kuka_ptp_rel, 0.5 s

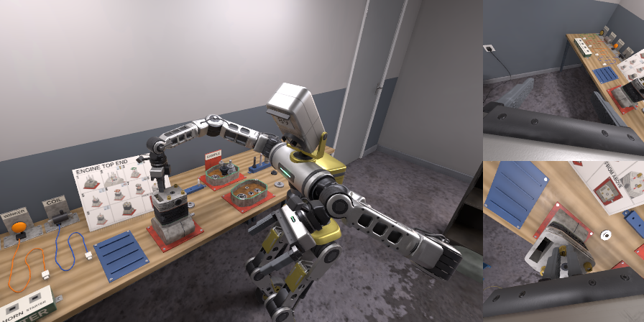R joints 111 33 -119 62 -66 84 45, 564 -269 239, 0 0 -100, -36 -93 0, 13. L joints 67 100 -32 128 -84 63 24, 404 346 423, 80 -17 -57, -21 -98 0, 110. Torso joints 389. Base. Camera 633 729 893, -36 -80 -47, -92 39 4

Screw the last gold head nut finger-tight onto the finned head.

R: PTP_REL {A1 2.72, A2 -1.20, A3 -5.89, A4 0.20, A5 4.52, A6 -2.52, A7 58.78}
R: GRIP(0.0)
L: PTP_REL {A1 0.03, A2 -0.01, A3 0.06, A4 0.01, A5 0.02, A6 0.07, A7 0.02}
